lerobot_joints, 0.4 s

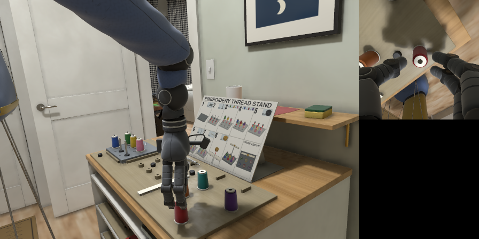R joints 97 73 -122 112 -66 -7 -106, 577 -542 89, -1 0 -100, -60 -80 0, 45, tips 0 -34 176, 15 33 178, -15 33 178. Torso joints 820. Camera 344 -1099 422, 40 89 -21, 90 -42 -8
{"j1.pos": 97.0, "j2.pos": 73.3, "j3.pos": -121.9, "j4.pos": 111.8, "j5.pos": -66.2, "j6.pos": -7.0, "j7.pos": -106.4, "grip.pos": 30, "thumb_x.pos": 0.0, "thumb_y.pos": -34.4, "thumb_z.pos": 176.1, "index_x.pos": 15.2, "index_y.pos": 33.3, "index_z.pos": 177.9, "middle_x.pos": -15.2, "middle_y.pos": 33.5, "middle_z.pos": 178.3, "t1.pos": 820.0}

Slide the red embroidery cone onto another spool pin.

{"j1.pos": 94.7, "j2.pos": 72.6, "j3.pos": -122.1, "j4.pos": 110.7, "j5.pos": -63.7, "j6.pos": -8.0, "j7.pos": -107.0, "grip.pos": 30, "thumb_x.pos": 0.0, "thumb_y.pos": -34.5, "thumb_z.pos": 176.1, "index_x.pos": 15.2, "index_y.pos": 33.4, "index_z.pos": 177.9, "middle_x.pos": -15.2, "middle_y.pos": 33.4, "middle_z.pos": 178.4, "t1.pos": 820.1}
